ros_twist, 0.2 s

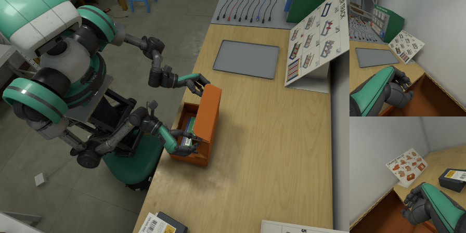R 606 -123 191, 78 41 -47, 47 -88 0, 10, tips 16 32 124, 20 59 124, 4 56 125, -12 58 121, -27 55 109. L 592 94 190, 81 -34 -47, -39 -92 1, 10, tips 16 -36 123, 22 -62 126, 4 -61 125, -12 -60 121, -27 -56 110. Base. Camera 744 -396 889, -30 43 -85, 93 34 -15

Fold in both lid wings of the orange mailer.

right_twist: {linear: {x: 0.002, y: 0.011, z: 0.000}, angular: {x: 0.00, y: 0.00, z: 0.00}}
right_gripper: {position: 0.008}
right_thumb: {thumb_x: 0.000, thumb_y: 0.000, thumb_z: 0.000}
right_index: {index_x: 0.000, index_y: 0.000, index_z: 0.000}
right_middle: {middle_x: 0.000, middle_y: 0.002, middle_z: 0.006}
right_ring: {ring_x: 0.000, ring_y: 0.000, ring_z: 0.000}
right_little: {little_x: 0.000, little_y: 0.000, little_z: 0.000}
left_twist: {linear: {x: 0.007, y: -0.016, z: 0.005}, angular: {x: 0.01, y: 0.01, z: 0.03}}
left_gripper: {position: 0.008}
left_thumb: {thumb_x: 0.000, thumb_y: 0.000, thumb_z: 0.000}
left_index: {index_x: 0.000, index_y: 0.000, index_z: 0.000}
left_middle: {middle_x: 0.000, middle_y: 0.007, middle_z: 0.000}
left_ring: {ring_x: 0.000, ring_y: 0.000, ring_z: 0.000}
left_little: {little_x: 0.000, little_y: 0.000, little_z: 0.000}
cmd_vel: {linear: {x: 0.000, y: 0.000}, angular: {z: 0.00}}
